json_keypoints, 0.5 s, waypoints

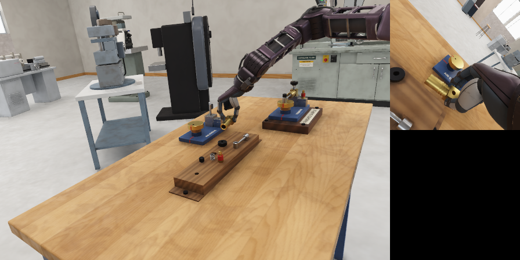R 536 -309 84, -1 0 -100, 93 -38 0, 18, tips 12 19 104, 21 50 106, 6 50 105, -8 33 50, -18 33 45. Camera 504 569 379, 16 -92 -35, -99 -13 -10
{"arm": {"points": [537.0, -308.7, 203.7, 518.4, -302.1, 83.8, 553.9, -316.5, 83.6], "thumb": [12.0, 19.4, 104.3], "index": [21.3, 50.0, 105.6], "middle": [6.3, 50.5, 104.8], "ring": [-8.2, 33.4, 50.0], "little": [-17.7, 32.8, 45.2]}}

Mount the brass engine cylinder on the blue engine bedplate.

{"arm": {"points": [593.9, -406.5, 256.1, 583.2, -402.0, 136.1, 604.8, -412.2, 136.2], "thumb": [15.3, 45.4, 95.2], "index": [17.9, 36.1, 100.1], "middle": [4.8, 38.7, 99.3], "ring": [-8.3, 33.5, 48.9], "little": [-17.7, 33.8, 43.6]}}
